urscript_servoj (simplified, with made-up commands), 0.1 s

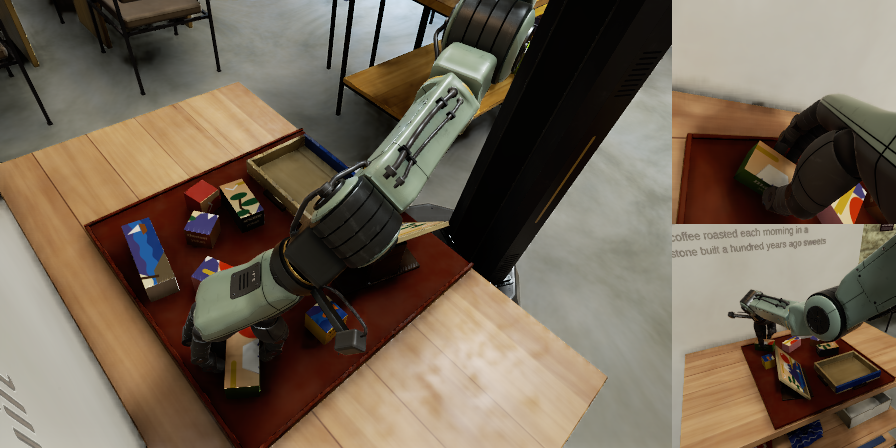R joints -43 40 46 -32 -64 60, 667 425 54, 0 0 -100, 99 -16 0, 40, tips 19 24 149, 31 83 150, 8 84 150, -13 48 80. Torso joints 670. Base. Camera 667 674 591, -26 -61 -75, -96 28 10
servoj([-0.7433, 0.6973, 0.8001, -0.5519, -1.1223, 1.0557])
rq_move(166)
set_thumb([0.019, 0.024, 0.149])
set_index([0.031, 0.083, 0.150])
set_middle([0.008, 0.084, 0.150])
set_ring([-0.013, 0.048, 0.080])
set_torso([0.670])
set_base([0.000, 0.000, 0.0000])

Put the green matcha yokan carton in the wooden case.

servoj([-0.7431, 0.6981, 0.7979, -0.5515, -1.1216, 1.0560])
rq_move(201)
set_thumb([0.020, 0.036, 0.147])
set_index([0.031, 0.083, 0.149])
set_middle([0.008, 0.082, 0.149])
set_ring([-0.013, 0.048, 0.077])
set_base([0.000, 0.000, 0.0004])
